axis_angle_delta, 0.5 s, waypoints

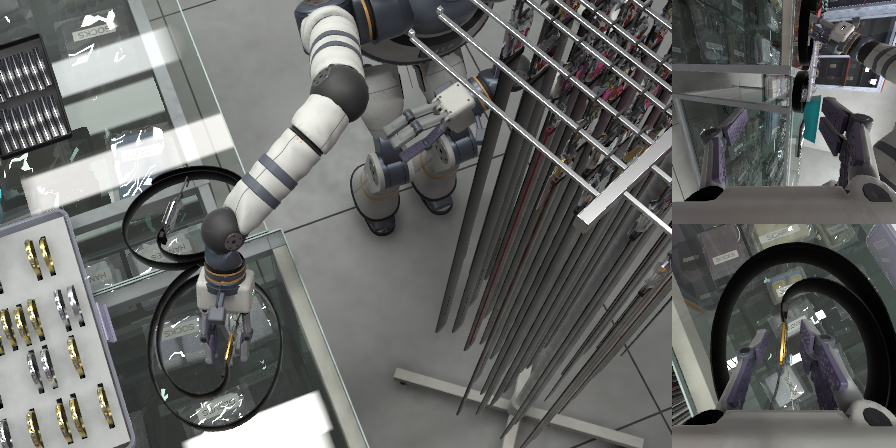R 518 -574 34, 48 -24 -85, -45 -89 0, 40. L 287 -175 55, 13 -94 -31, 4 -30 95, 91. Camera 1025 -557 1559, -39 14 -91, 36 93 -1

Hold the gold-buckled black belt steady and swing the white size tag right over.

right position: -0.1 0.0 6.0
